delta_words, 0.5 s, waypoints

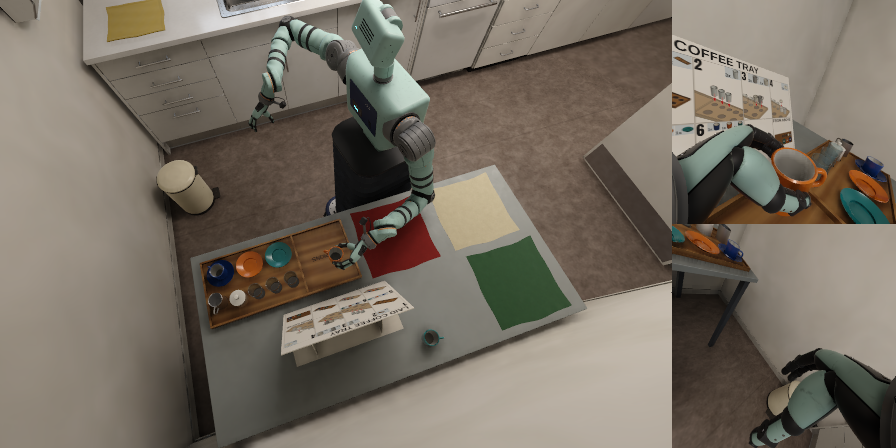R -338 1062 937, 5 100 2, -88 5 -48, 72, tips 13 -3 105, 18 81 105, 3 82 106. L -16 1072 338, -89 44 10, 12 3 99, 47, tips 13 -8 104, 16 -69 105, 4 -68 105. Base. Camera 2066, -2 92 40, 100 2 0

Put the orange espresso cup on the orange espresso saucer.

R right 0 tipaway 0 open 1t500500500i500500500m500500500 L left 194 down 39 away 36 cw 1 close 15t501482498i500511499m501507499 B500500500
